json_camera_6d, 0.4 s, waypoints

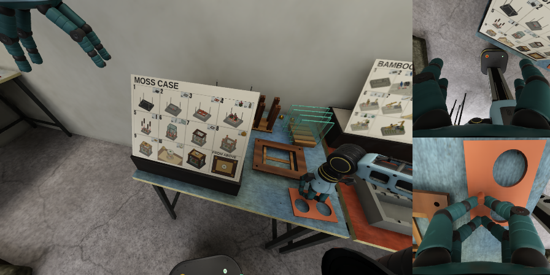R 380 207 577, 0 67 74, -15 73 -67, 5, tips 19 -11 130, 19 10 131, -19 5 130, -19 -5 130. L -276 -155 301, 0 67 74, 99 -11 10, 112, tips 19 66 131, 19 -66 131, -19 -66 131, -19 66 131. Base. Head -8 48. Camera 599, 0 -67 -74
{"right": {"position": [0.380, 0.207, 0.577], "rotation": [0.989, 0.109, -0.102, -0.149, 0.732, -0.665], "gripper": 0.005, "thumb": [0.019, -0.011, 0.130], "index": [0.019, 0.010, 0.131], "middle": [-0.019, 0.005, 0.130], "ring": [-0.019, -0.005, 0.130]}, "left": {"position": [-0.276, -0.155, 0.301], "rotation": [-0.148, -0.730, 0.667, 0.989, -0.109, 0.100], "gripper": 0.112, "thumb": [0.019, 0.066, 0.131], "index": [0.019, -0.066, 0.131], "middle": [-0.019, -0.066, 0.131], "ring": [-0.019, 0.066, 0.131]}, "base": [0.000, 0.000, 0.000], "head": [-0.148, 0.830]}

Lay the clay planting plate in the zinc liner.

{"right": {"position": [0.364, 0.139, 0.542], "rotation": [0.989, 0.109, -0.102, -0.149, 0.733, -0.664], "gripper": 0.000, "thumb": [0.019, 0.015, 0.116], "index": [0.019, -0.026, 0.105], "middle": [-0.019, -0.027, 0.105], "ring": [-0.019, 0.027, 0.105]}, "left": {"position": [-0.276, -0.155, 0.301], "rotation": [-0.148, -0.730, 0.668, 0.989, -0.110, 0.099], "gripper": 0.112, "thumb": [0.019, 0.066, 0.131], "index": [0.019, -0.066, 0.131], "middle": [-0.019, -0.066, 0.131], "ring": [-0.019, 0.066, 0.131]}, "base": [0.000, 0.000, 0.000], "head": [-0.148, 0.830]}
